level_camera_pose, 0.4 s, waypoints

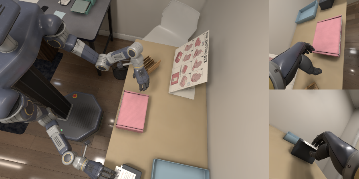R -55 897 -74, 80 52 -31, 48 -86 -19, 23, tips 15 28 124, 21 66 125, 4 66 125, -13 66 122, -28 68 109. L 79 824 427, -4 99 14, -48 -14 87, 78, tips 15 0 124, 21 -94 125, 4 -94 125, -13 -94 121, -27 -95 107. Base. Camera 1753, 6 91 42, 100 -7 0
R486724231580552469548414481023t500500500i500500500m500500500r500500500l500500500 L520706357496599514452486587078t500500500i500500500m500500500r500500500l500500500 B500500500

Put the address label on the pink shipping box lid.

R489724230579552469549415481023m500499500 L520706357496599514452486587077m500500499 B499500500
